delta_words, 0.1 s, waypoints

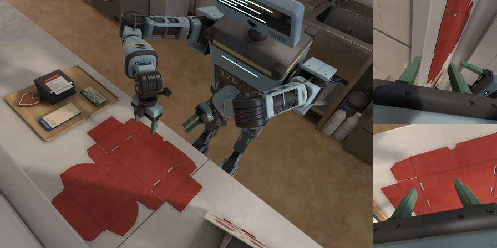R -55 792 671, -4 100 -3, 77 1 -64, 76. L 115 847 718, -72 44 -53, -29 -90 -34, 56. Base. Camera 890, 10 75 65, 99 -13 0

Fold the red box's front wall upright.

R right 20 down 40 near 80 tipnear 3 ccw 1 tipleft 2 L right 4 down 32 near 6 tipnear 3 tipleft 3 B500500500
